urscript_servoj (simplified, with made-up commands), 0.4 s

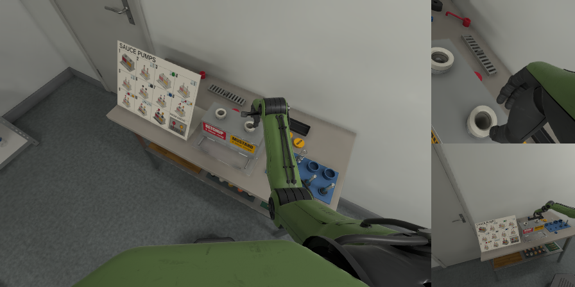R joints 22 3 78 -63 6, 611 -182 188, -1 2 -100, 99 -11 -1, 35, tips 15 22 125, 24 72 125, 6 72 125, -10 40 66. Torso joints 907. Base. Camera 117 -3 865, 50 -2 -87, -4 -100 0
servoj([0.3764, 0.0491, 1.3622, -1.1028, 0.1132])
rq_move(161)
set_thumb([0.015, 0.022, 0.125])
set_index([0.024, 0.072, 0.125])
set_middle([0.006, 0.072, 0.125])
set_ring([-0.010, 0.040, 0.066])
set_torso([0.907])
set_base([0.000, 0.000, 0.0000])

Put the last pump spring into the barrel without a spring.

servoj([0.2506, 0.1994, 1.4763, -1.1197, 0.3502])
rq_move(162)
set_middle([0.006, 0.071, 0.125])
set_ring([-0.010, 0.041, 0.066])
set_base([0.000, 0.000, -0.0002])
